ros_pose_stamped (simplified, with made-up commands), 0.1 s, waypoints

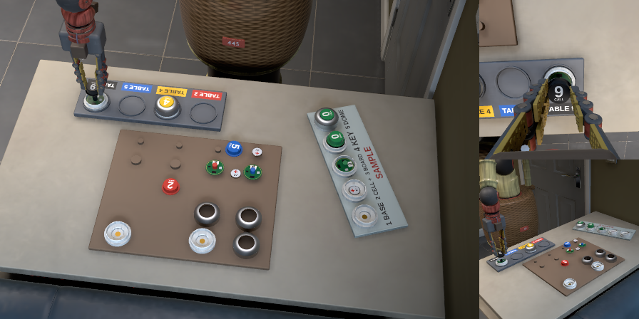R 480 -290 89, -1 0 -100, 6 -100 0, 31. Base. Camera 1612 243 1426, -59 -9 -80, -18 98 2
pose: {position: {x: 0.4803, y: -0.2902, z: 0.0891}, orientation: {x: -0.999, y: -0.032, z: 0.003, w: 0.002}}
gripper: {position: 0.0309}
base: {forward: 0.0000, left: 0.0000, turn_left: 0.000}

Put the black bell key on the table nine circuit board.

pose: {position: {x: 0.4800, y: -0.2908, z: 0.0787}, orientation: {x: -0.999, y: -0.036, z: 0.001, w: 0.003}}
gripper: {position: 0.0247}
base: {forward: 0.0006, left: 0.0001, turn_left: 0.000}
